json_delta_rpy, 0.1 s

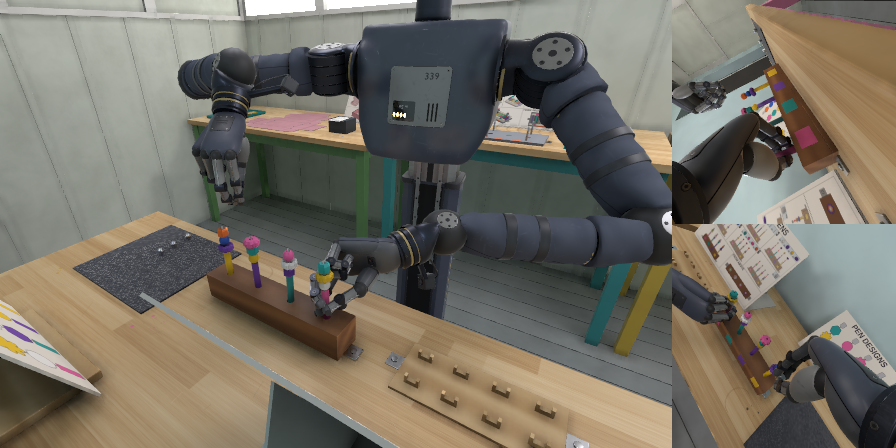R 454 -216 173, 4 1 -100, 93 35 4, 4, tips 15 38 125, 24 55 126, 7 58 125, -10 42 56, -22 41 51. L 532 -4 65, 96 -11 -26, 11 99 0, 0, tips 14 -40 123, 24 -55 126, 4 -50 124, -10 -43 56, -22 -42 51. Base. Camera 885 204 407, -79 -41 -46, -45 89 -3

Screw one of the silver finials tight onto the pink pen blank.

{"right": {"position": {"x": 7.2, "y": 22.4, "z": 0.2}, "rotation": {"roll": -0.2, "pitch": -0.1, "yaw": 3.4}, "grip": 0.00}}
